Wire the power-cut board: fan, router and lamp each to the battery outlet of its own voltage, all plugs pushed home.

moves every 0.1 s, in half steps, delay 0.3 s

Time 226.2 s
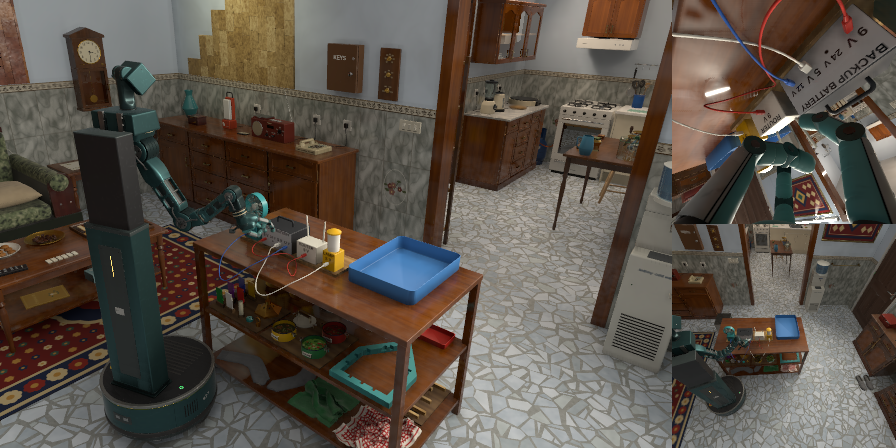C523 R434720742564563544525429566049t500507641i539523655m461523655e347706741

Rt500450514i517510498m483510498
Rt500449506i513508498m487507498
Rt500454496i509505498m491505498
Rt500468495
Rt500479495
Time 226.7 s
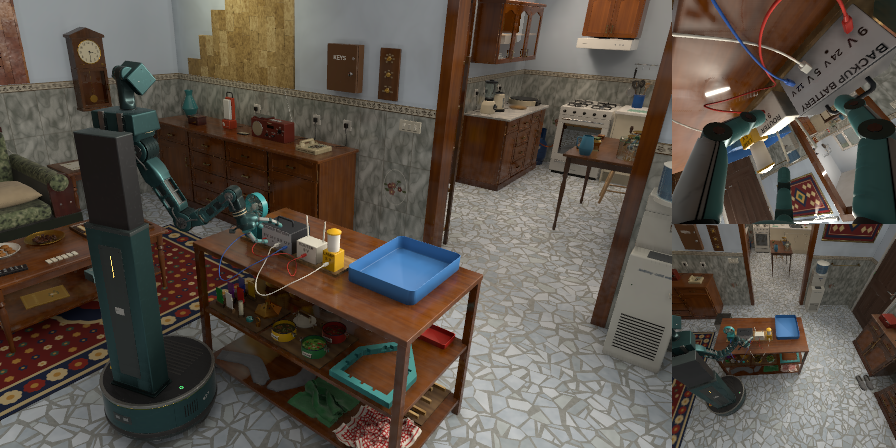C523 R434720742564563544525429566121t500450659i567539654m432539654e347706741

hold
hold
hold
hold
hold
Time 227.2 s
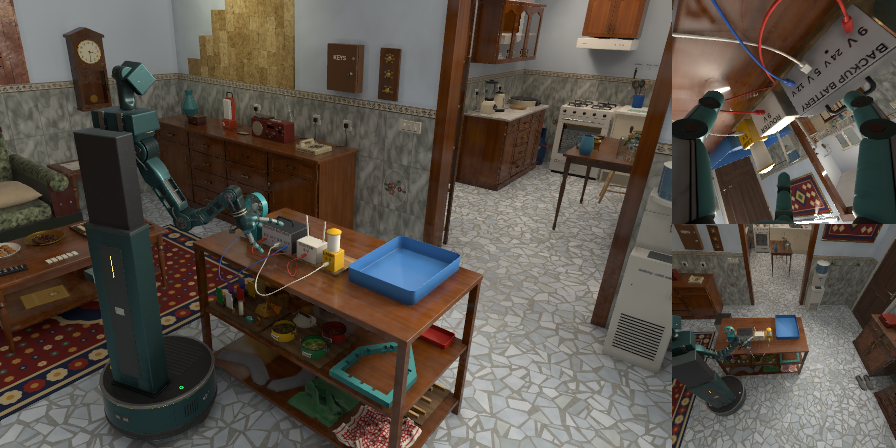C523 R434720742564563544525429566148t500416653i572542653m427542653e347706741

hold
hold
hold
hold
hold
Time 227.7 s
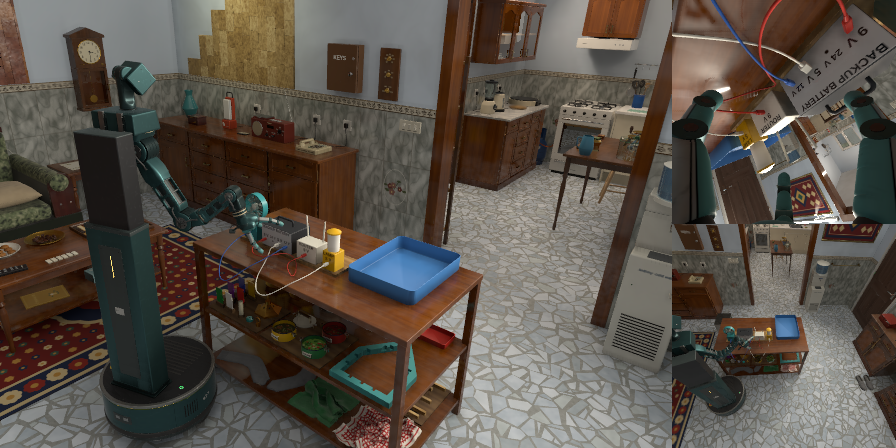C523 R434720742564563544525429566148t500415652i572542653m427542653e347706741

hold
hold
hold
hold
hold
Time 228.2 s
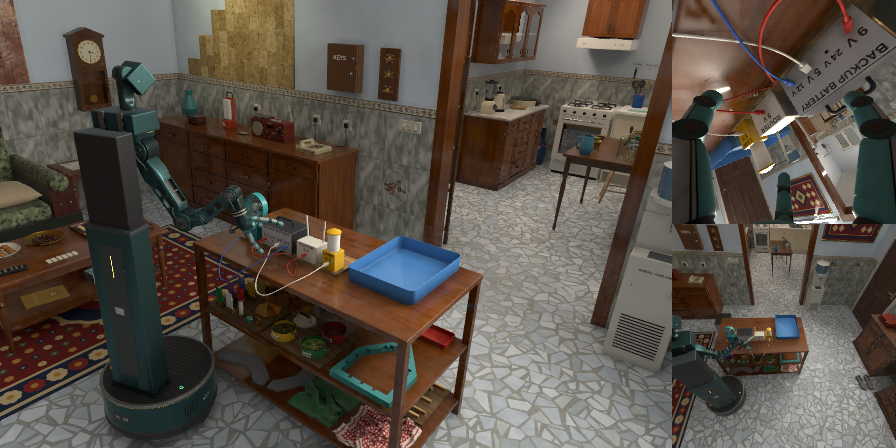C523 R434720742564563544525429566148t500415652i572542653m427542653e347706741

done
